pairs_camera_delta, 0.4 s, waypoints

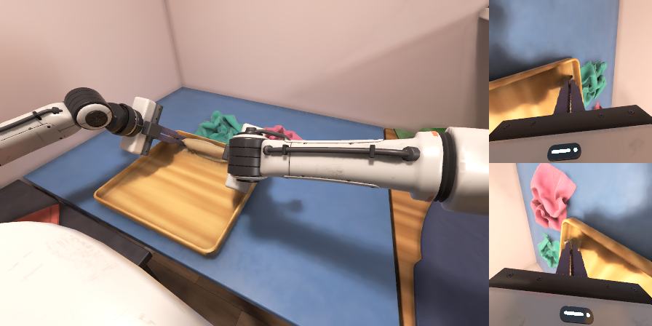R -5 -12 553, -5 -1 100, -30 96 0, 4. L -196 -70 619, 37 12 92, 30 -95 0, 4. Base. Head 32 42. Camera 398, 0 -74 -67

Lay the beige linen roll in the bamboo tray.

R: position x=+1 y=+0 z=+1 rotation rx=+0.1 ry=+0.0 rz=+0.1 grip=-4 | L: position x=+1 y=+0 z=+2 rotation rx=+0.1 ry=+0.0 rz=-0.1 grip=-3 | base forward=+0 left=+0 turn_left=+0.0 | head pan=+0.2 tilt=+0.0
